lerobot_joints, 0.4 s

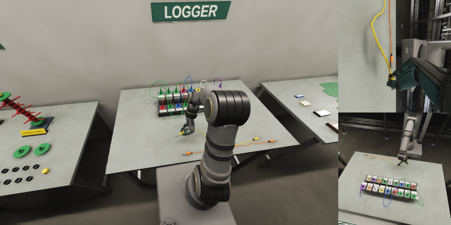R joints 11 21 2 114 11 79 132, 342 12 945, 5 59 -81, -91 -30 -28, 2, tips 12 29 105, 13 51 106, 6 38 53. Torso joints 578. Base. Camera 15 147 1545, 63 -10 -77, -16 -99 0
{"j1.pos": 10.5, "j2.pos": 21.0, "j3.pos": 1.9, "j4.pos": 114.3, "j5.pos": 11.5, "j6.pos": 78.6, "j7.pos": 132.1, "grip.pos": 3, "thumb_x.pos": 12.5, "thumb_y.pos": 29.5, "thumb_z.pos": 104.7, "index_x.pos": 12.9, "index_y.pos": 50.6, "index_z.pos": 106.1, "middle_x.pos": 5.8, "middle_y.pos": 37.7, "middle_z.pos": 53.1, "t1.pos": 577.5, "forward.pos": 0.0, "left.pos": 0.0, "turn_left.pos": 0.0}

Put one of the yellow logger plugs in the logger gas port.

{"j1.pos": 11.8, "j2.pos": 16.7, "j3.pos": -0.4, "j4.pos": 110.1, "j5.pos": -0.7, "j6.pos": 72.5, "j7.pos": 120.7, "grip.pos": 0, "thumb_x.pos": 13.5, "thumb_y.pos": 37.5, "thumb_z.pos": 102.7, "index_x.pos": 13.9, "index_y.pos": 42.6, "index_z.pos": 104.1, "middle_x.pos": 5.7, "middle_y.pos": 37.8, "middle_z.pos": 52.8, "t1.pos": 577.5, "forward.pos": 0.0, "left.pos": 0.1, "turn_left.pos": 0.0}
